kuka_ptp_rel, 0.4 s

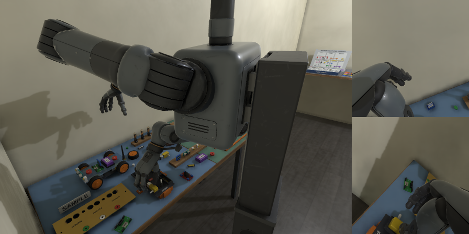R joints -7 15 -61 120 13 -69 -19, 274 99 68, 0 -1 -100, 21 98 -1, 31, tips 19 27 123, 26 75 125, 6 75 125, -13 40 66. L joints 104 32 -101 84 -108 58 -97, 588 -61 266, 0 0 -100, -100 0 0, 96, tips 17 13 122, 29 -106 123, 6 -107 125, -18 -107 121. Torso joints 786. Base. Camera -131 533 632, 48 -77 -42, -86 -51 -4

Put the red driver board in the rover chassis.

R: PTP_REL {A1 1.77, A2 0.41, A3 -0.12, A4 4.28, A5 2.40, A6 -5.03, A7 -0.67}
R: GRIP(40.1)
R: SET_thumb({thumb_x -3.1, thumb_y -10.1, thumb_z 1.0})
L: PTP_REL {A1 -0.11, A2 -0.10, A3 -0.03, A4 -0.16, A5 -0.02, A6 -0.08, A7 -0.04}
